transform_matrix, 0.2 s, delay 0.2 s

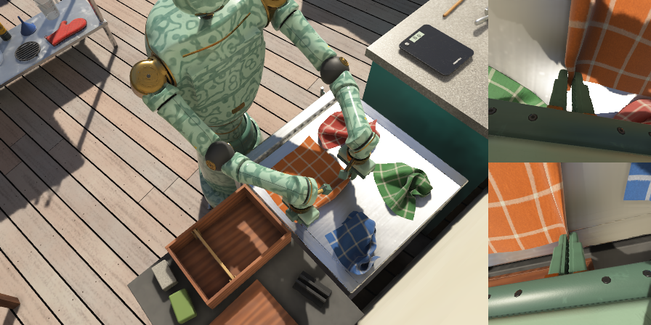R 614 -121 38, 1 0 -100, 100 0 1, 2. L 612 111 35, 1 -1 -100, -100 -1 -1, 8. Base. Camera 901 -426 1177, -43 23 -87, 63 77 -10
right matrix: -0.003 1.000 0.011 0.614 1.000 0.003 -0.001 -0.121 -0.001 0.011 -1.000 0.038; gripper: 0.002
left matrix: 0.010 -1.000 0.005 0.612 -1.000 -0.010 -0.008 0.111 0.008 -0.005 -1.000 0.035; gripper: 0.008
base: 0.000 0.000 0.000

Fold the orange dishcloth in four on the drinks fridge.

right matrix: -0.003 0.997 0.080 0.600 1.000 0.003 0.003 -0.121 0.002 0.080 -0.997 0.061; gripper: 0.000
left matrix: 0.009 -0.997 0.072 0.597 -1.000 -0.010 -0.006 0.112 0.007 -0.072 -0.997 0.059; gripper: 0.005
